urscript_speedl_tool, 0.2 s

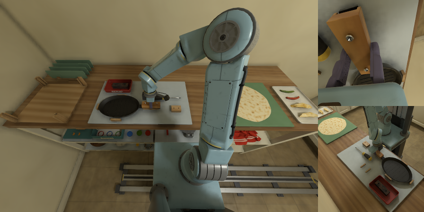R -47 529 354, -1 98 -17, -3 -17 -98, 33. Camera 590, 0 83 55, 100 0 0

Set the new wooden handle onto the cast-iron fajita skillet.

speedl(in_tool([-0.001, 0.012, 0.011, 0.29, -0.01, 0.00]), a=5)
rq_move(255)
